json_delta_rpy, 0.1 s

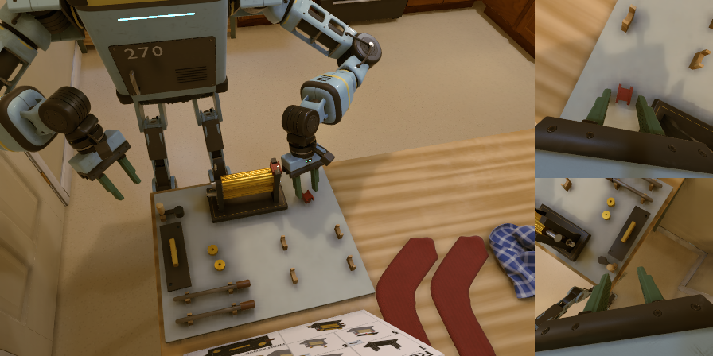R 438 -130 180, 30 31 -90, 71 -70 0, 44. L 448 314 50, 36 9 -93, 25 -97 0, 42. Base. Camera 971 38 872, -57 17 -80, 24 97 4

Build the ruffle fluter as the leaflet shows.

{"left": {"position": {"x": 3.0, "y": 1.0, "z": -5.7}}}
